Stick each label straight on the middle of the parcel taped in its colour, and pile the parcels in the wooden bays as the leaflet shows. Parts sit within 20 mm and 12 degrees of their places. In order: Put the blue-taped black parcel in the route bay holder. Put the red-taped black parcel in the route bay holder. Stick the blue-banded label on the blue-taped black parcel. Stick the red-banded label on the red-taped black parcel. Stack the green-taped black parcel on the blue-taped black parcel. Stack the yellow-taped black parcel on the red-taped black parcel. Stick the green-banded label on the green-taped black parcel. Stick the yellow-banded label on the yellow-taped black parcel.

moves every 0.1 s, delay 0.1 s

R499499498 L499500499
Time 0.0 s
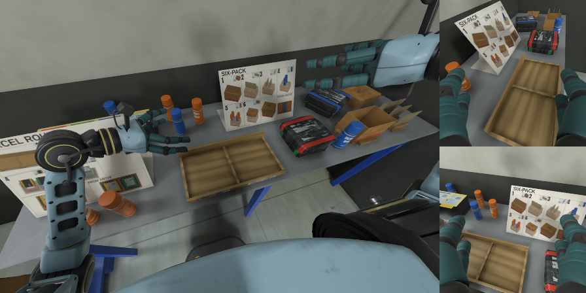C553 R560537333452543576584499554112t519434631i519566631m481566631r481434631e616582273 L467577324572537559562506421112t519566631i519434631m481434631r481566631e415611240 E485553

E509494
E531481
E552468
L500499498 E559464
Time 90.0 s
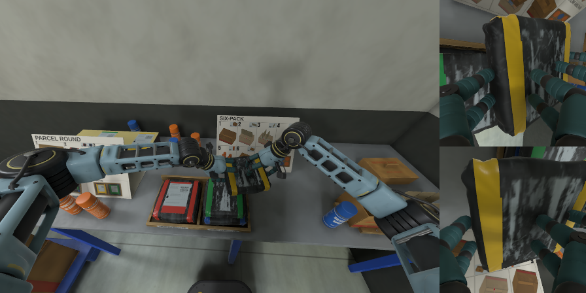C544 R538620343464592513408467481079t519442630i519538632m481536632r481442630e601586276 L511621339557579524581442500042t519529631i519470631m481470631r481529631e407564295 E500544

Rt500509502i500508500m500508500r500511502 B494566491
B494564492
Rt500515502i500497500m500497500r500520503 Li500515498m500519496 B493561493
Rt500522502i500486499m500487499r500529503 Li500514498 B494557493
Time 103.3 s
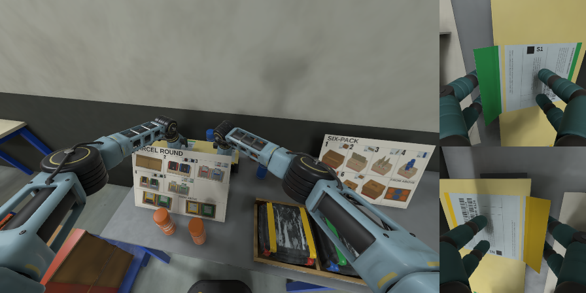C544 R509639375505596527484528405058t519464631i519538631m481538631r481462631e554575300 L450639385504596527516472595058t519536631i519463631m481463631r481538631e423567299 E500544

R500498495t500505500i500495500m500495500r500505500 L500498496t500495500i500505500m500505500r500495500
Rt500505500i500495500m500495500r500505500 L500497496t500495500i500505500m500505500r500495500
R501498496t500505500i500495500m500495500r500505500 L500497496t500495500i500505500m500505500r500495500
R501498496t500505500i500495500m500495500r500505500 L500498495t500495500i500505500m500505500r500495500
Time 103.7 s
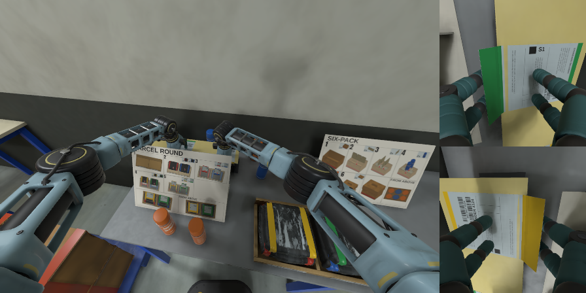C544 R508639374505596527484528405047t519469631i519532631m481533631r481468631e555575300 L450639384504596527516472595046t519530631i519468631m481468631r481532631e421566299 E500544

R501498495t500505500i500495500m500495500r500505500 L500498496t500495500i500505500m500505500r500495500
Rt500505500i500495500m500495500r500505500 L500498496t500495500i500505500m500505500r500495500
R500499496t500505500i500495500m500495500r500505500 L500498496t500495500i500505500m500505500r500495500
R500498496t500505500i500495500m500495500r500505500 L500498495t500495500i500505500m500505500r500494500
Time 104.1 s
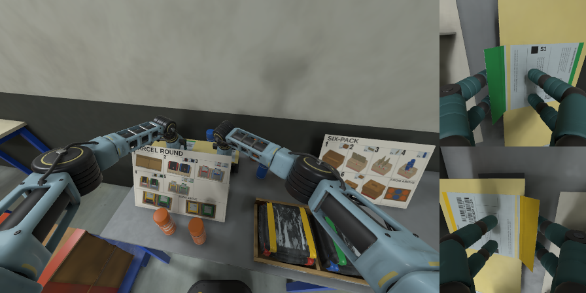C544 R508638373505596527484528405035t519476631i519527631m481527631r481473631e556575300 L450638383504596527516472595035t519524631i519473631m481474631r481527631e420566299 E500544

R500498495t500505500i500495500m500495500r500505500 L500498495t500495500i500505500m500505500r500494500
R500498495t500505500i500495500m500495500r500505500 Lt500495500i500505500m500505500r500494500
Rt500505500i500495500m500495500r500505500 L500497496t500495500i500505500m500505500r500494500
R500498496t500505500i500495500m500495500r500505500 L500497496t500495500i500505500m500505500r500494500
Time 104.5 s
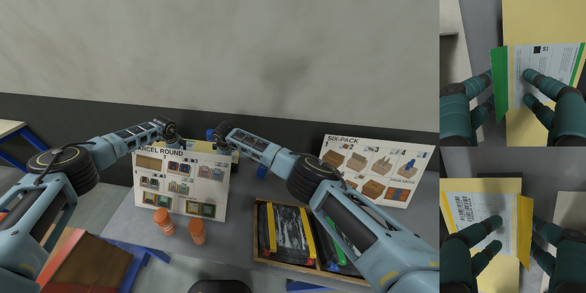C544 R508638372505596527484528405023t519482631i519521631m481522631r481479631e557576300 L450638382504596527516472595023t519518631i519479631m481479631r481520631e419565298 E500544

R501498496t500505500i500495500m500495500r500505500 L500498496t500495500i500505500m500505500r500494500
R501498496t500505500i500495500m500495500r500505500 L500498496t500495500i500505500m500505500r500494500
R501498496t500505500i500495500m500495500r500505500 L500498496t500495500i500505500m500505500r500494500
R500498496t500505500i500495500m500495500r500505500 L500498496t500495500i500505500m500505500r500494500
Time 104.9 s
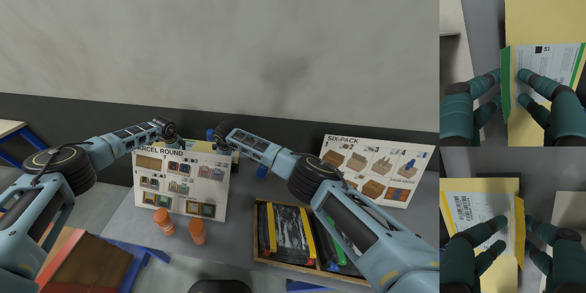C544 R508638372505596527484528405012t519488631i519516631m481516631r481485631e558576300 L449637382504596527516472595011t519512631i519485631m481485631r481513631e418565298 E500544

R500498496t500505500i500495500m500495500r500505500 L500498496t500495500i500505500m500505500r500494500
Rt500505500i500495500m500495500r500505500 Lt500495500i500505500m500505500r500494500
Rt500505500i500495500m500495500r500505500 L500498498t500495500i500505500m500505500r500494500
R501498500i500495500m500494500r500505500 L501498500t500497500i500505500m500505500
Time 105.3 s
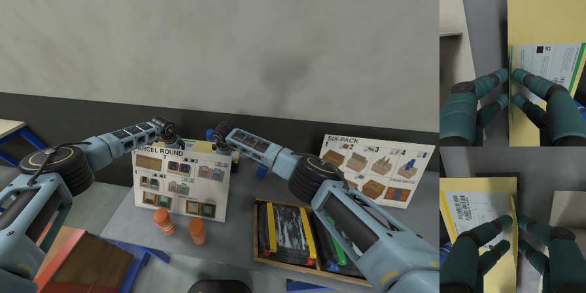C544 R508637371505596527484528405000t519494631i519510631m481510631r481490631e558576300 L449637381504596527516472595000t519506631i519490631m481490631r481506631e417565298 E500544

R501497501i500495500m500494500r500505500 L501496500i500506500m500505500
R501494501t500503499i500497499m500497499r500503499 L501494501t500497498i500505497m500505497r500494497
R501487502501500500500t500508496i500491495m500491495r500509495 L501487502502500500500t500492496i500512494m500512494r500487493
R502480504503500499500t500512493i500484491m500484491r500515491 L502479504503500499500t500487493i500518489m500518489r500481488
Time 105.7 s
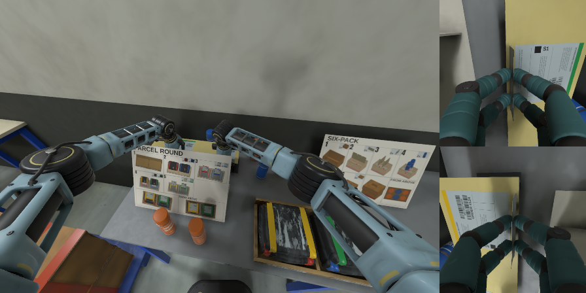C544 R508636372505596527484528405000t519495631i519508631m481508632r481494631e558575300 L449636382505596527516472595000t519505631i519492631m481492631r481505631e417564297 E500544

R503472508506500499500t500513493i500481490m500481489r500516491 L502472508506500499500i500519489m500519489
R504469512508500499500r500514492 L503468512508500499500i500519490m500518490r500482490
R504467516509500499500 L504467515509500499500
R504466515510500498500 L504465514510500498500r500483491
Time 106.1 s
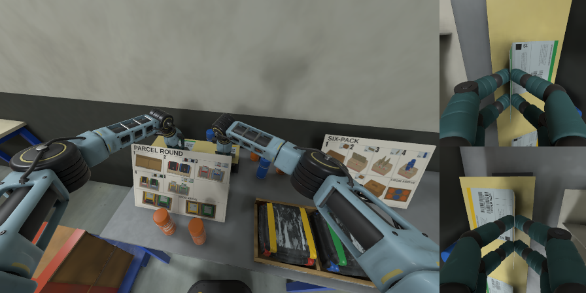C544 R508626376506594535484535408000t519496630i519507631m481507631r481496629e559571301 L450626386506594535516465592000t519503630i519492631m481493630r481503630e416560297 E500544

R504465514509500498500r500513493 L504465514509500498500
R503462512508500499500r500515492 L503461512509500498500
R503456507507500499500 L502457507507500499500
R502453502 L502452502505500499500
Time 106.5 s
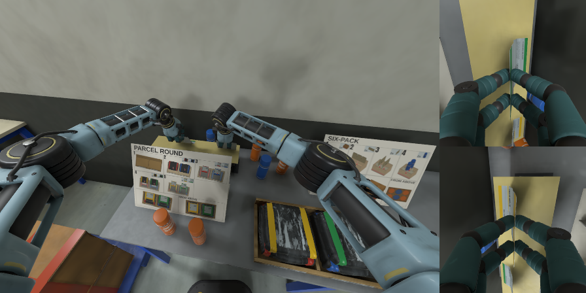C544 R509614381507590544485544412000t519497630i519507631m481507631r481496629e560565302 L451613391508589544515455588000t519503630i519492631m481492631r481503630e414556296 E500544

R501456496503500500500 L501456496r500482490e498480498
R500466494 L501465495e499483498
R500480496 L500479496e500489499
Le502496501
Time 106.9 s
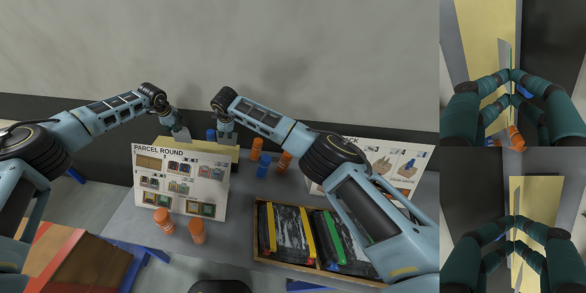C544 R509600381507588546485547413000t519497630i519507631m481507631r481496629e561560304 L451600391508588547515453587000t519503630i519492631m481492631r481503630e412550297 E500544

hold
hold
hold
R503498494 L503493494
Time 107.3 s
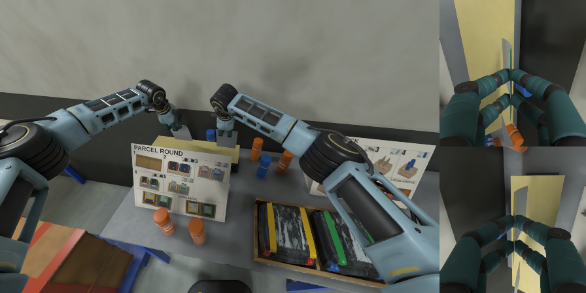C544 R509600381508589546485547413000t519497630i519507631m481507631r481496629e561560304 L451600391508588546515453587000t519503630i519492631m481492631r481503630e412550296 E500544

R505497490501500499500 L506486490501500500500
R509495484 L511475483
R512494477 L516465476501500500500
R515492471501500500500 L520456469501500500500
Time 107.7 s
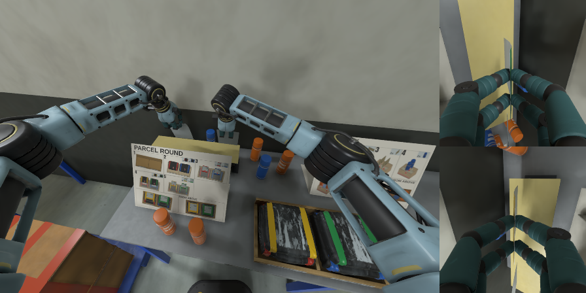C544 R511599377508588547486548413000t519497630i519507631m481507631r481496629e567560303 L454593386508588547515452587000t519503630i519492631m481492631r481503630e410546294 E500544

R516491468e529506495 L523451465
R516491466501499500500 L523448463501499500500
R516492466 L523447464
R516492468501500499500 L522450466
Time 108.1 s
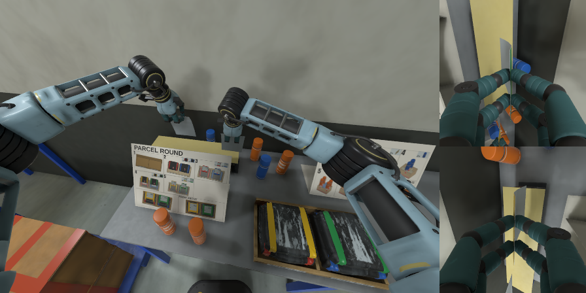C544 R516596366508587549486550414000t519497630i519507631m481507631r481496629e578562302 L461576375508587549514450586000t519503630i519492631m481492631r481503630e406539291 E500544

R514493471 L520455469500500500500
R511494478 L516465475
R508496484500500500500 L511475482
R504498491 L506486490500500500500
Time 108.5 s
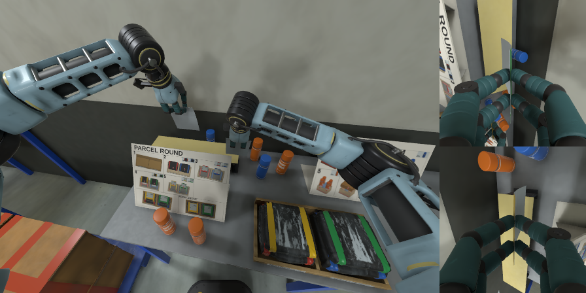C544 R520594358508586550486551415000t519497630i519507631m481507630r481496629e584563300 L467563366508586550514450585000t519503630i519492631m481492631r481503630e406533290 E500544

L503494495
hold
hold
hold
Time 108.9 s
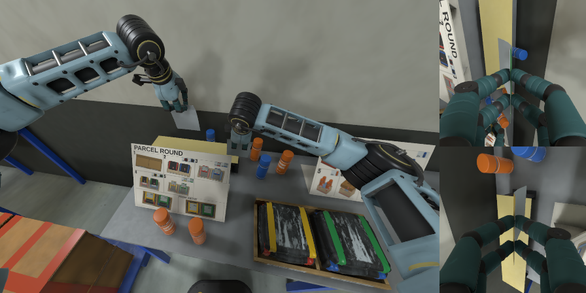C544 R521594357508586550486550415000t519497630i519507631m481507630r481496629e585563299 L468561365508586550514450585000t519503630i519492631m481492631r481503630e407532289 E500544

hold
R501499498
B495495500
B487487500
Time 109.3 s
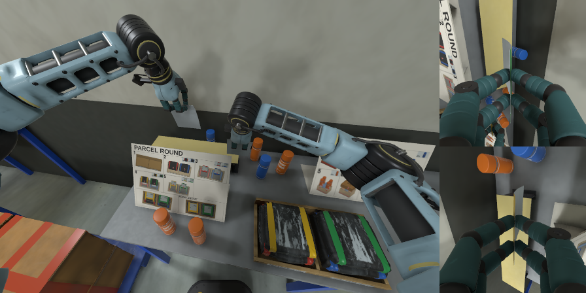C544 R521594357508586550486550415000t519497630i519507631m481507630r481496629e586563299 L468561365508586550514450585000t519503630i519492631m481492631r481503630e408532289 E500544

B478478500
B471470500
B464463500
Lm500517491r500482489 B459459500
